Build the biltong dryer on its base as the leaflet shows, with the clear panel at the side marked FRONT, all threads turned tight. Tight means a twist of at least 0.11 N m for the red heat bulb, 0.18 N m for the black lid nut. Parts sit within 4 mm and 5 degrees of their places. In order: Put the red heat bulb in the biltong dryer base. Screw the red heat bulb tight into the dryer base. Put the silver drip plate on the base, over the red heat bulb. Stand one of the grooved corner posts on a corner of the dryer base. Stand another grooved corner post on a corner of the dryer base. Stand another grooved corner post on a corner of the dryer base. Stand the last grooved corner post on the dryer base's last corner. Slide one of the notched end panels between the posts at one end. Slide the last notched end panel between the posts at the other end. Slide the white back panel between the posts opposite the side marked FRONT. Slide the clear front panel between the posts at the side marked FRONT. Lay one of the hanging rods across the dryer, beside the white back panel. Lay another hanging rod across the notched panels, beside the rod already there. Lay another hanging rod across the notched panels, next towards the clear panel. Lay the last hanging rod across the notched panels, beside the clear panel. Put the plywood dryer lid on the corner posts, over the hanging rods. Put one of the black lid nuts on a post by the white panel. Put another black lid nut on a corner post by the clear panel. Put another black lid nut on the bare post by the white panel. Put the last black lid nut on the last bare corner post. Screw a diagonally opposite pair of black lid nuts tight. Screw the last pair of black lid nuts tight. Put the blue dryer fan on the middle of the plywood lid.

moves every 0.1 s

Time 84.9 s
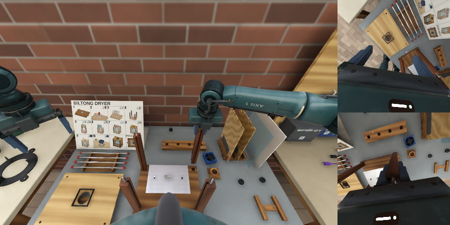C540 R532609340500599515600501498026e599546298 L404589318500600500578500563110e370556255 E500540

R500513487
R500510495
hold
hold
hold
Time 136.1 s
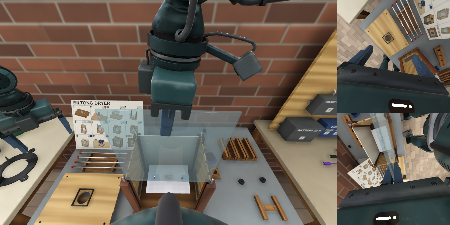C540 R499549292490599500498500400004e580491288 L404588318500600500578500563110e370556255 E500540

R499504499
R499504500
R500504500
R500504500
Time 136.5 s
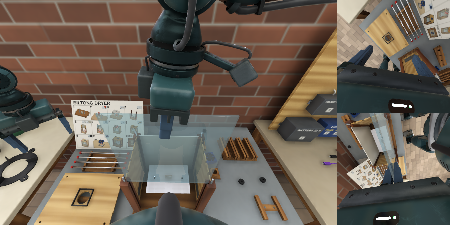C540 R498551292490599500498500400004e579491288 L404588318500600500578500563110e370556255 E500540

R500504500
R500502499
hold
R500499500
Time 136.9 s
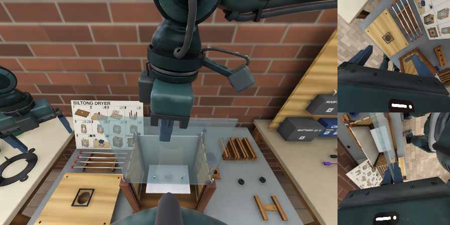C540 R498553292490599500498500400004e579492289 L404588318500600500578500563110e370556255 E500540

hold
hold
R500512500
R500526500
R500538500e496509509
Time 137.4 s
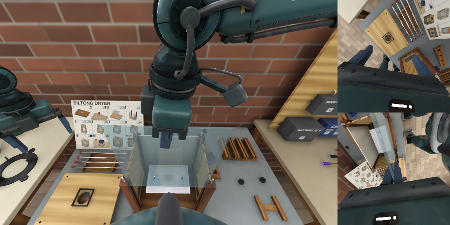C540 R498559292489599500498500400004e579493290 L404588318500600500578500563110e370556255 E500540

R500544500e493511511
R500547500e491513513
R500548500e489515514
R500548500e487516514
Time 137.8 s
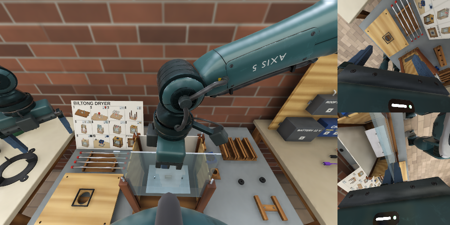C540 R498582292489599500498500400004e575499296 L404589318500600500578500563110e370556255 E500540

R500548500e486518514
R500547500e484518513
R500547500
R500546500
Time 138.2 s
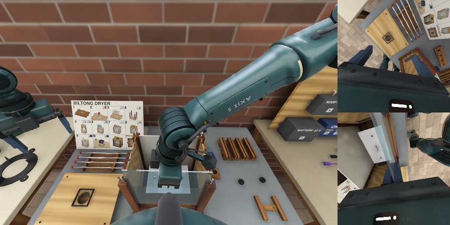C540 R498604291489599500498499400004e568508302 L404589318500600500578500563110e370556255 E500540

R500542500
R500532500
R500522500
R500513500
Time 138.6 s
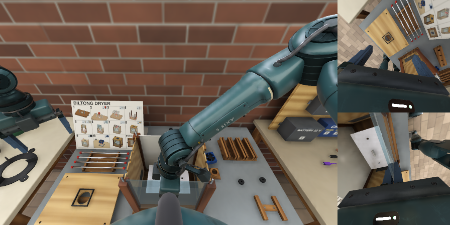C540 R498617291489599499498499400004e563516306 L404589318500600500578500563110e370556255 E500540

R500508500
R500504500
hold
hold
R500500500500500500518
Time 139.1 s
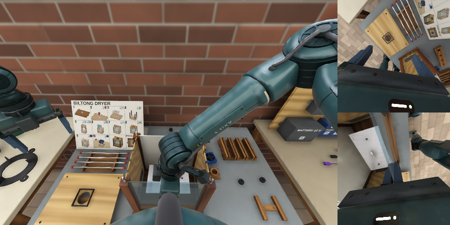C540 R498618291489599499498499400004e562518307 L404589318500600500578500563110e370556255 E500540

hold
hold
hold
hold
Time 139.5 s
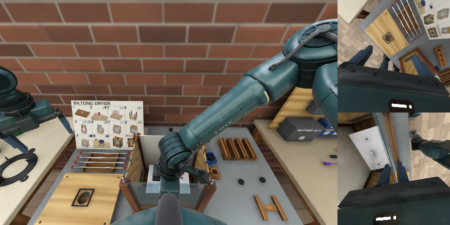C540 R498618291489599499498499400022e562518307 L404589318500600500578500563110e370556255 E500540

hold
hold
hold
R500486500 L506509509e503502508
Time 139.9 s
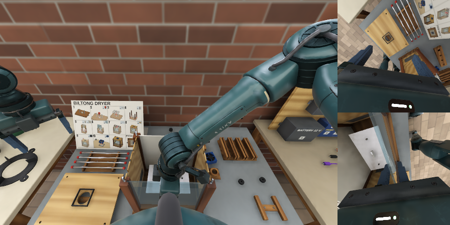C540 R498618291489599499498499400022e562518307 L404589318500600500578500563110e370556255 E500540

R500470500 L512519518500502500500e508508518
R500455500 L518528526500508501500
R501448500 L521533531499514501460
R509453502500497500500e524476484 L519532528499522502460
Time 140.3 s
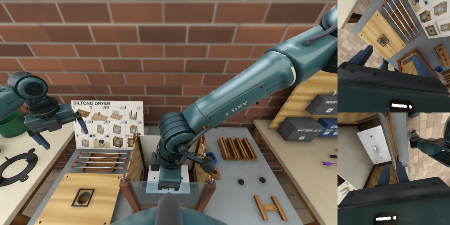C540 R498604291489599500498500400022e569508302 L409598327499600499583501556110e376563265 E500540

R520465504500493499522 L515528523499529503460
R536481507500489499500 L512523518500533503460
R550493511499485498500 L511520516500535503460
R558499513499482498500 L510519516500535504460
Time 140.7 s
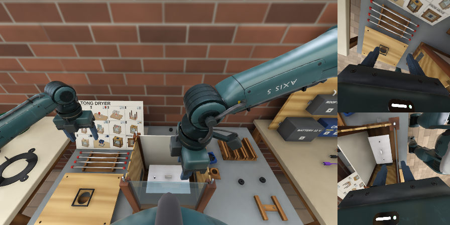C540 R510591294490600499511500401039e588506295 L416610336495600499599505515075e382568274 E500540

R560501513500481498500e557513472 L509519516501535504460
R562502513501480498500e553514466 L509519515501535503460
R562502513501480497500e550517463 L509519516501535503466
R562502513501481497500e545520461 L510519517502535503500
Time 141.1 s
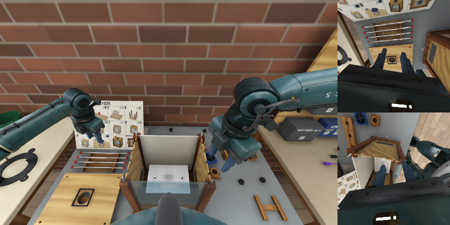C540 R539591300493600497542500409044e612513281 L421619344490599504590510457034e387570278 E500540

R562502514501481497500e539521460 L510519516503535503500
R562501514501480498500e534525459 L510519516503535503500
R562501514501481498500e529529460 L511519516503535502500
R562502514501481497500 L511519516503534502500
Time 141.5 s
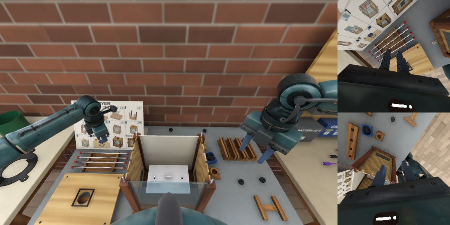C540 R566592306496600497566500425044e627524263 L425628351491599513555516418018e390572281 E500540

R562502514502481497500 L511520516503534502500
R557501513502482498500 L510518515503532501500
R552501512501484498500 L509515512503529500500
R539501510501488498500 L507511509502521500500
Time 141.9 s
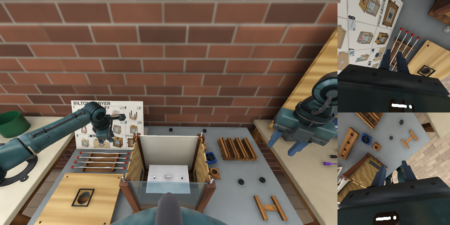C540 R590592312499600498584500446044e633533250 L430636358498598520511520403018e392573282 E500540

R526501507501492498500 L505508506502514500500
R513500504 L503504503501507500500
R504500501 L500501501
L500499501500500500500
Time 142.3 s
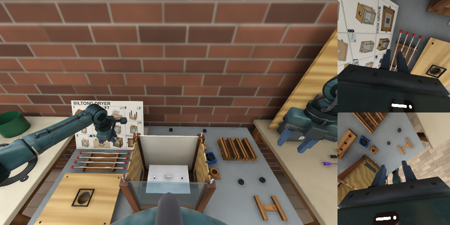C540 R597592313500600499588500452044e633534247 L431638359500598521498521402018e393574283 E500540

hold
hold
hold
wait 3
L491509500
